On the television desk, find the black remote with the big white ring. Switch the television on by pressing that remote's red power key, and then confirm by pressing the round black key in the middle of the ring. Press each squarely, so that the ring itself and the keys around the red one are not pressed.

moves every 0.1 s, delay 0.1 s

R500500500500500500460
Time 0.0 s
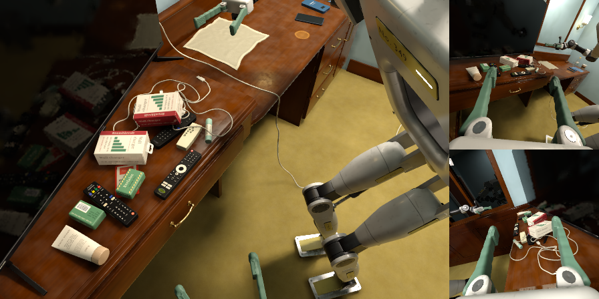C551 R487642483445507416418515555124e606640534 L492650298462507592592493538124e600627224

R499501495502500500460
R497502488505500499460
R494506475510500498500
R490510461516500497500
R488513452519500497460
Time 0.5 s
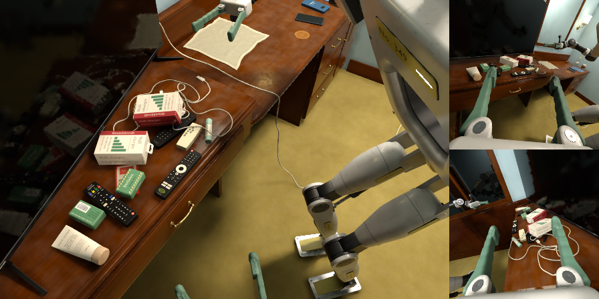C551 R485644475446517418418511556118e604639535 L492650299462507592592493538124e600627224

R487515449519500496460
R488516452518500496460
R489516455518500497460
R491515462516501498460
R494510475511501498460
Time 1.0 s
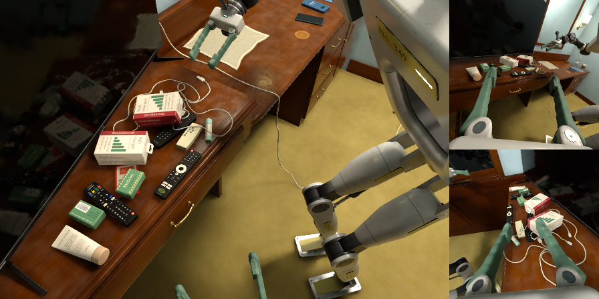C551 R479652450448547428418497557048e585629542 L492650299462507592592492538124e600627224

R496507486506500499460
R498506490504500499500
R498506490504500499500
R497505488504500499500
R497505489504500499500
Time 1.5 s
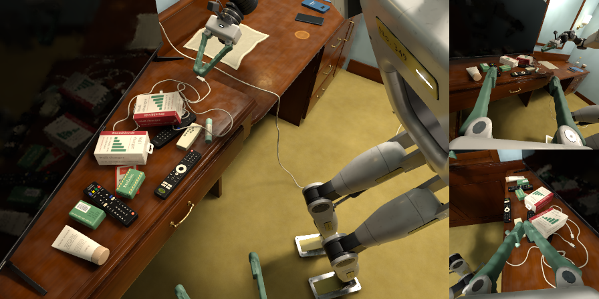C551 R477656442449556434418493557000e570618545 L492650299462507592592492538124e600627224

R497506490505500499500e480494498
R497506490505500499500e480505494
R497506489505500499500e479511491
R497508488505500499500e478515488
R497509487506500499500e476518486
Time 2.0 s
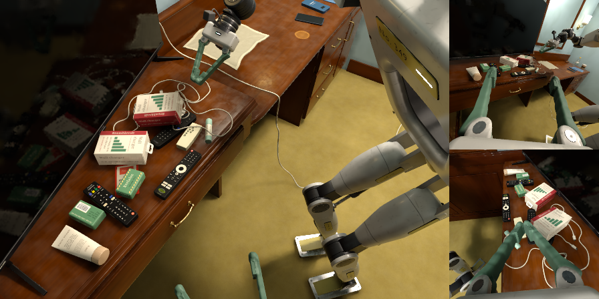C551 R475659436450562440418489556000e559617543 L492650299462507592592492538124e600627224

R497508487506500499500
R497508488506500499500
R497508488505500499500
R497509487506500498500
R495515482509500498500
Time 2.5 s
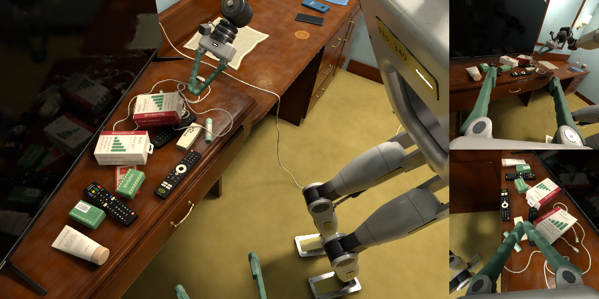C551 R473663429451569446418485555000e546626534 L492650299462507592592492538124e600627224

R493520476512500498500
R493522473513500497500
R494521476512500497500e455502457
R496520480511500498500e460485468
R497520483511500498500e461475473
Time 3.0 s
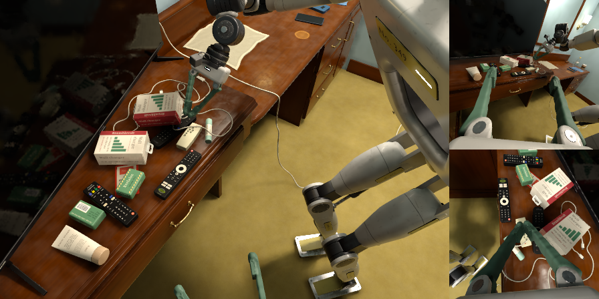C551 R470675416455581463417477550000e520632511 L492650298462507592592492538124e600627224

R496520484511500498500e462471470
R496522484512500498500e464470467
R497519488510500498500e472474470
R499511494506500498500e483483481
R501505499503500499500e492491492
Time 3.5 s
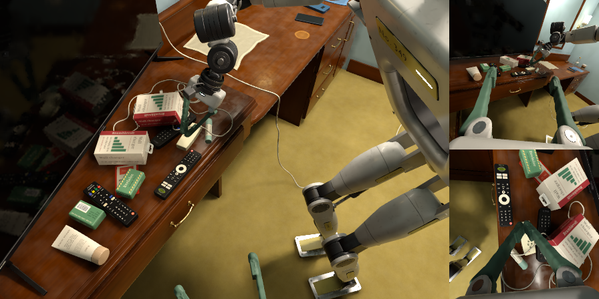C551 R468684409458588478416471546000e505620498 L492650298462507592592492538124e600627224

hold
R500500500
hold
hold
R501502495
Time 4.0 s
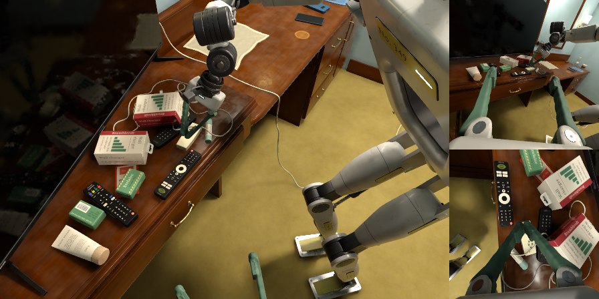C551 R468685409458588479416471546000e503617496 L492650298462507592592492538124e600627224

R502505490e495497491
R503508486e492493488
R503510484e492493487
R503512488e495497490
R502512493e497499495
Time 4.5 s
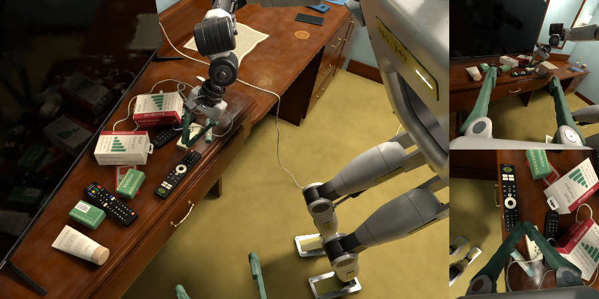C551 R469689403458588479416471546000e500616491 L492650298462507592592492538124e600627224

R501511498e499499499
R500509499e500498501
R499508500e500497502
R500508500e500498501
R500507500e500500501
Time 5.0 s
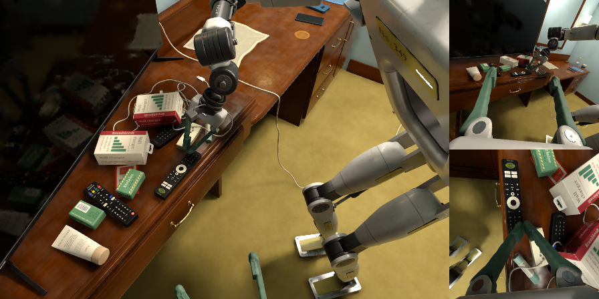C551 R469694402458588479416471546000e499614490 L492650298462507592592492538124e600627224

R500505500
hold
hold
hold
R501501501
R501498501
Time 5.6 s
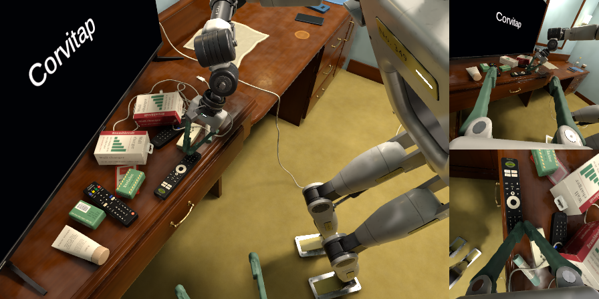C551 R469695402458588479416471546000e499614490 L492650298462507592592492538124e600627224

R500494500e498493499
R500491500e496487499
R499490498e495485497
R499491496e495487495
R495491489e493489488
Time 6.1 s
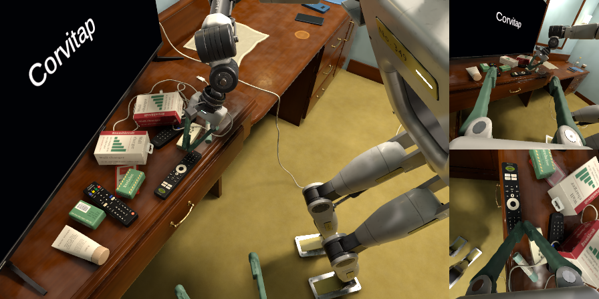C551 R469690401458588479416471546000e497608489 L492650298462507592592493538124e600627224

R492493483e491487481
R491497480e490486479
R492499482e493491481
R495500489e496497489
R497500495
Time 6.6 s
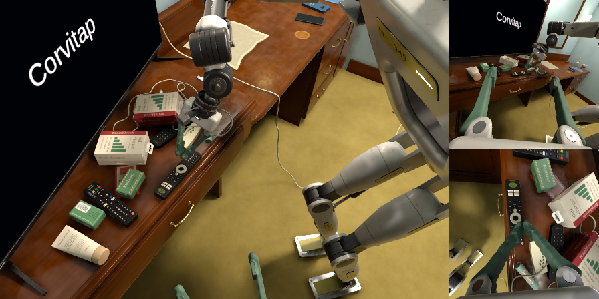C551 R465689393458588479416471546000e493603480 L492650298462507592592492538124e600627224

hold
hold
hold
hold
R500500500
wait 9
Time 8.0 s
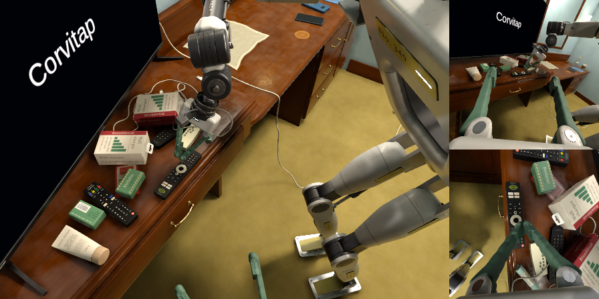C551 R464689392458588479416471546000e493604480 L492650299462507592592492538124e600627224

hold
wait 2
R498501493
R495503485
R494505482
R495507484
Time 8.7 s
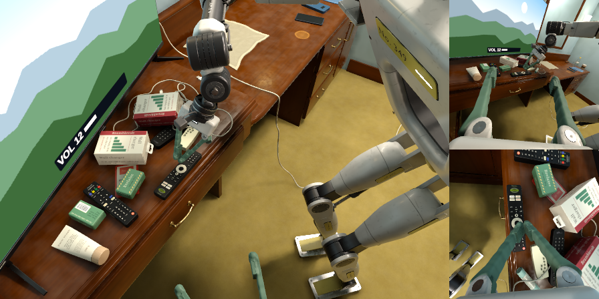C551 R463690388458588479416471546000e492605475 L492650299462507592592492538124e600627224

R497508491
R499509497
R500508501
R500507501
R500507500
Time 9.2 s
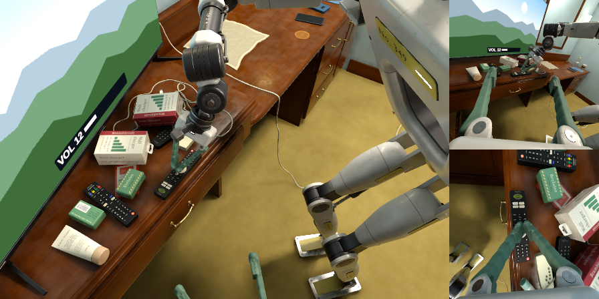C551 R462694385458588479416471546000e492607472 L492650299462507592592492538124e600627224

R500506500
hold
hold
R501501500
R501497500
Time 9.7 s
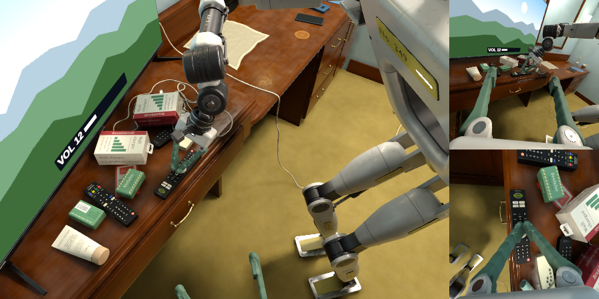C551 R462695385458588479416471546000e492608473 L492650299462507592592493538124e600627224

R500491500
R500486500
R501483500
R502479501e497482501
R506470504e496465499
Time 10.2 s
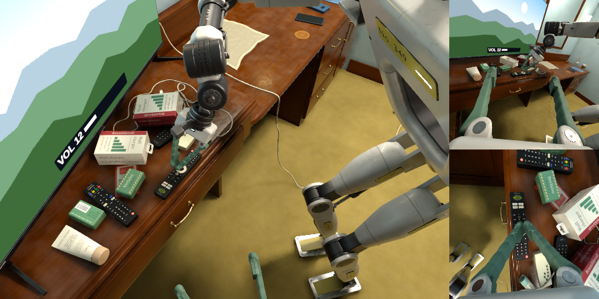C551 R462689385458588479416471546000e492605473 L492650299462507592592492538124e600627224

R512461506500500500540e496446499
R519459509500500500540e499438500
R525462513500500499540e504442503
R528465515501500499540e506448502
R531469516501500499540e509449501
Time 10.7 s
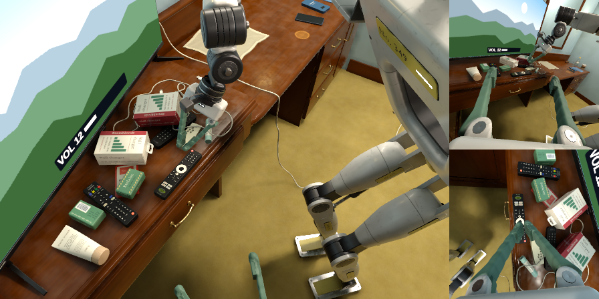C551 R472669390458588478416471546013e492574474 L492650298462507592592492538124e600627224

R533471517501500499540e511453502
R534474517500500499540e514454503
R530479515500500499540e513463502
R525484512501500499540e510473499
R515491508501500499540
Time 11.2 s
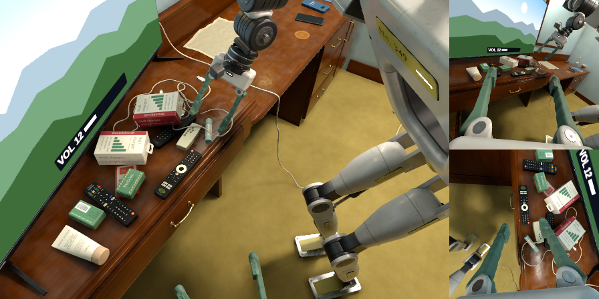C551 R487656398457588478416471546077e497555475 L492650298462507592592492538124e600627224

R507496503500500499533
hold
hold
hold
hold
R500500500
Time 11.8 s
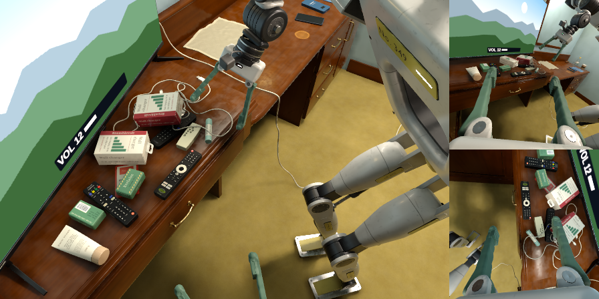C551 R491653400458588478416471546124e499552476 L492650299462507592592492538124e600627224

hold
hold
hold
hold
hold
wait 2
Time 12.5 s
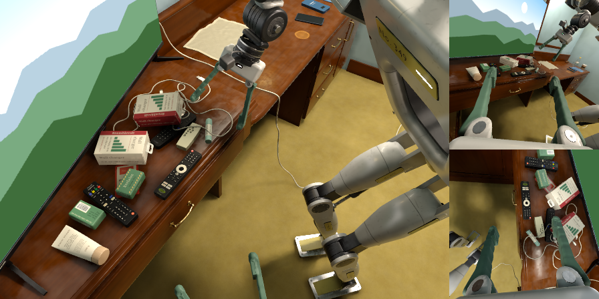C551 R491653400458588478416472546124e499552476 L492650298462507592592492538124e600627224

hold
hold
hold
hold
hold
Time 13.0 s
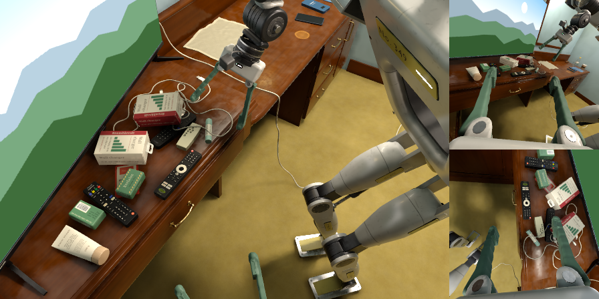C551 R491653400458588478416471546124e499552476 L492650298462507592592492538124e600627224

done
